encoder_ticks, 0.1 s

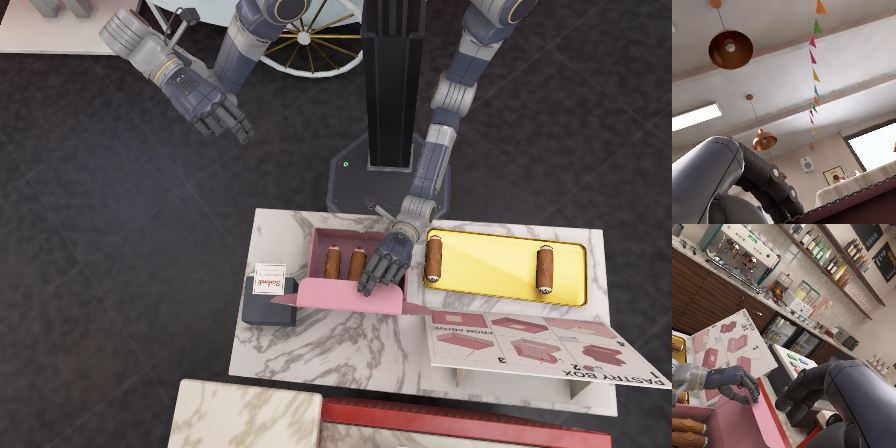R joints 59 50 -9 112 100 -115 -21, 361 -272 431, 24 35 -91, 52 74 42, 60, tips 15 9 124, 24 84 125, 6 84 125, -10 40 66, -21 40 59. L joints -52 14 41 68 -22 37 20, 599 -14 220, 88 -42 -21, -23 0 -97, 0, tips 15 -38 124, 23 -51 124, 7 -52 125, -10 -40 57, -21 -40 51. Torso joints 708. Base. Camera 796 39 1195, -32 -12 -94, -10 99 -10
2721,2623,1940,3326,3184,736,1809,60,15,9,124,24,84,125,6,84,125,-10,40,66,-21,40,59,1460,2206,2510,2821,1800,2467,2272,0,15,-38,124,23,-51,124,7,-52,125,-10,-40,57,-21,-40,51,708,0,0,2048

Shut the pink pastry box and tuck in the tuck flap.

2722,2623,1941,3327,3185,736,1811,61,15,9,124,24,84,125,6,84,125,-10,40,65,-21,40,59,1404,2159,2514,2936,1852,2336,2268,0,15,-45,122,23,-50,124,6,-45,122,-10,-41,56,-21,-40,51,708,0,0,2048
